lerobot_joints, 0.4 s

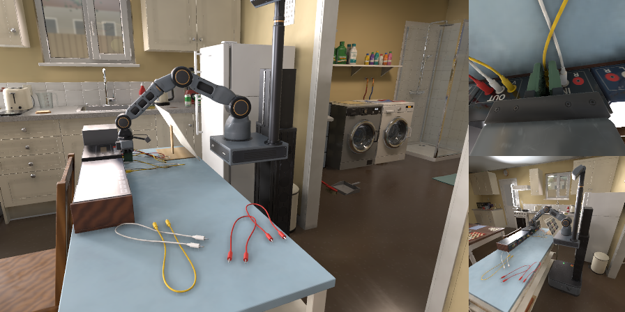R joints 7 56 76 0 49 -8, 604 -66 49, -2 0 -100, -2 100 0, 11. Torso joints 527. Base. Camera 658 1391 472, -37 -89 -28, -92 38 1
{"j1.pos": 6.9, "j2.pos": 56.0, "j3.pos": 76.5, "j4.pos": -0.2, "j5.pos": 48.6, "j6.pos": -7.8, "grip.pos": 11, "t1.pos": 527.5, "forward.pos": 0.0, "left.pos": 0.0, "turn_left.pos": 0.0}

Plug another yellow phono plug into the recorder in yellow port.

{"j1.pos": 6.9, "j2.pos": 56.8, "j3.pos": 74.7, "j4.pos": -0.2, "j5.pos": 49.0, "j6.pos": -7.7, "grip.pos": 0, "t1.pos": 527.5, "forward.pos": 0.1, "left.pos": 0.0, "turn_left.pos": 0.0}
